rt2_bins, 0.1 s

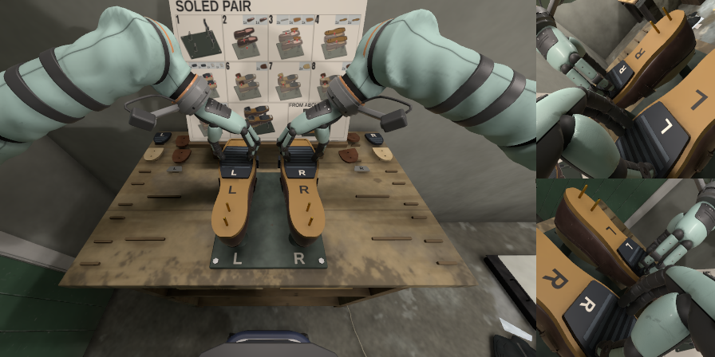R 508 -67 166, 0 0 -100, 5 100 0, 41, tips 13 12 104, 17 66 105, 3 66 105. L 509 67 168, 1 0 -100, -3 100 0, 42, tips 12 -12 104, 18 -66 105, 3 -67 105. Base. Head 0 33. Camera 238 0 417, 64 0 -77, 0 -100 0

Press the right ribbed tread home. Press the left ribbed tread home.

0 128 128 125 128 128 128 124 128 128 128 128 128 128 128 128 128 127 128 124 128 128 128 122 128 128 128 128 128 128 128 128 128 128 128 128 128 128
